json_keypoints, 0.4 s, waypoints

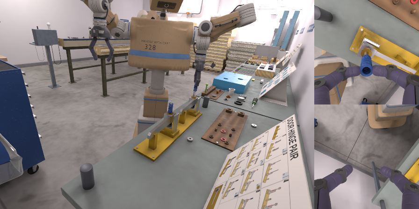R 357 -291 1147, 0 0 -100, 12 99 0, 50, tips 0 -33 146, 0 33 147. L 274 226 1018, 1 2 -100, 100 -6 0, 16, tips 0 16 129, 0 -16 130. Base. Camera 1217 -6 1311, -91 1 -42, -2 100 8
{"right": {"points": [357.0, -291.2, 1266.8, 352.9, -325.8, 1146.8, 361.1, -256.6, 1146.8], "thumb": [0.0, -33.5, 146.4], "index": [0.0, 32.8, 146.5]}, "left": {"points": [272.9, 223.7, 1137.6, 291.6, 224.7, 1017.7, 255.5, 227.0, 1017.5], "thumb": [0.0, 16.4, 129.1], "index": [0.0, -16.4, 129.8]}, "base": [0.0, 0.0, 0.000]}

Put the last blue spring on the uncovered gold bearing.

{"right": {"points": [357.3, -291.2, 1266.6, 353.1, -325.9, 1146.7, 361.3, -256.7, 1146.6], "thumb": [0.0, -34.1, 145.6], "index": [0.0, 32.6, 146.7]}, "left": {"points": [271.9, 223.2, 1104.8, 283.4, 224.5, 984.9, 262.2, 225.9, 984.7], "thumb": [0.0, 11.9, 127.0], "index": [0.0, -9.3, 126.6]}}
